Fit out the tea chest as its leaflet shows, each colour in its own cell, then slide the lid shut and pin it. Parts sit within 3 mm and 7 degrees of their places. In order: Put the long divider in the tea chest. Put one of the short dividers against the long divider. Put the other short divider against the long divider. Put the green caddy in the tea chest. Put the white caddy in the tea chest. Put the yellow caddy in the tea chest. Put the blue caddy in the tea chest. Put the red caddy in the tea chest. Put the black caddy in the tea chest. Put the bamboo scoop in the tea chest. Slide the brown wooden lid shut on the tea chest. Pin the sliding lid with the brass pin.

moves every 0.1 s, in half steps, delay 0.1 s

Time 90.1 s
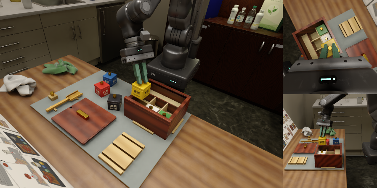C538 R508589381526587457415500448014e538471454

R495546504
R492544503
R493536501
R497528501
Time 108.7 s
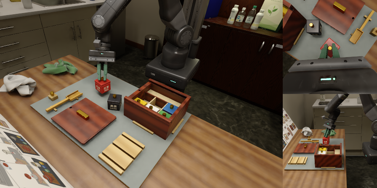C538 R464610415501589455400500497014e512478456

R571438468
R580452463498496499500
R586460462498494499500
R587468460500494500500
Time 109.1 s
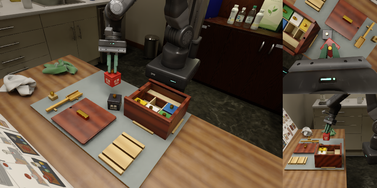C538 R478596408502589455400500494014e530471461

R588474458500494500500
R590480457498494499500
R592482458498494499500
R592486458500494500500
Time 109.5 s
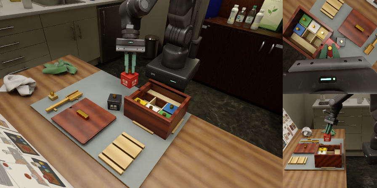C538 R497590399504589455400499490014e543468465

R592492458500494500500
R589496459
R584500461498496499500
R564504468499496497500
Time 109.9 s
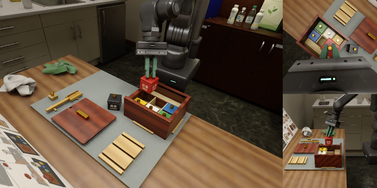C538 R518588389505589455401499487014e550467467

R542508481501496498500
R520506492
R505502498
R500500500498500499500
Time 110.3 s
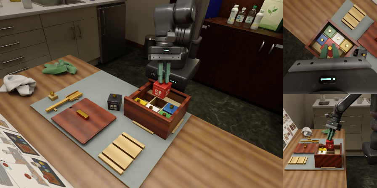C538 R528590385507589456401500484014e552467465

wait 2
R499498502
hold
R497498501
R496498503
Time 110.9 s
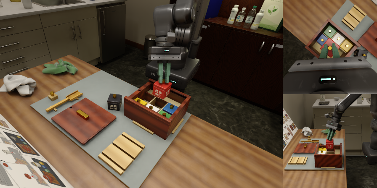C538 R528590384507589455401500484014e552467465

hold
hold
hold
R499518502
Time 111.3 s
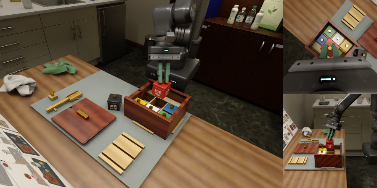C538 R527589385507589455401500484014e552467465

R498538504
R498546504
R498544504502500501500
R499538502
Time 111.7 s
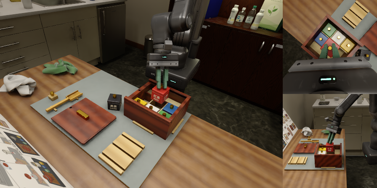C538 R527598385507589455401500484014e550468459

R499530502
R499530502
R501534503
R502540501
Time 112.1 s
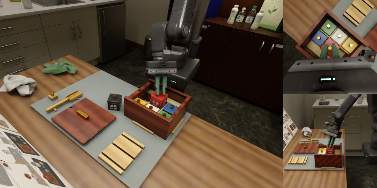C538 R527605385507589456401500484014e548471451

R499540502
R499532502
R499520502
R501508503500500500500
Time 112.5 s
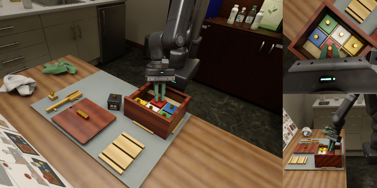C538 R527613385507589456401500484014e545474442

hold
hold
hold
R499500502500500500510
hold
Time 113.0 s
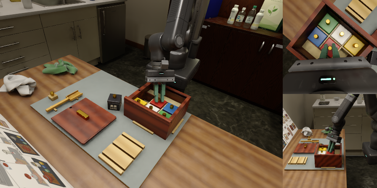C538 R527614385507589456401500484014e544475441

R499498502
hold
hold
hold
hold
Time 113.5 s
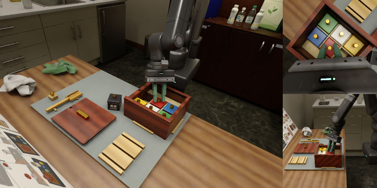C538 R527614385507589456401500484024e544475441

hold
hold
hold
R502500501
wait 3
R501478503
R496456503500502500500
R471444507497510501500
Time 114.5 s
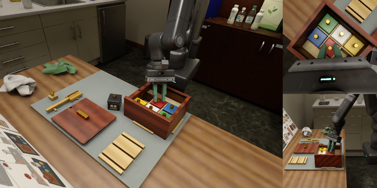C538 R527612385507589456401500484024e545474443

R440446511497518501500
R413464515497526501500
R397488516497532501500
R391504515496534500500
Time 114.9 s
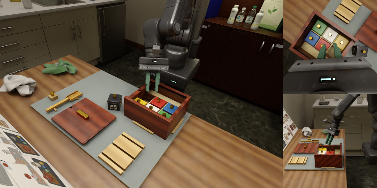C538 R515602387501589454400500497024e545470454

R391512517496534500500
R393518518496534503500
R399520519496530503500
R423522514497524501500
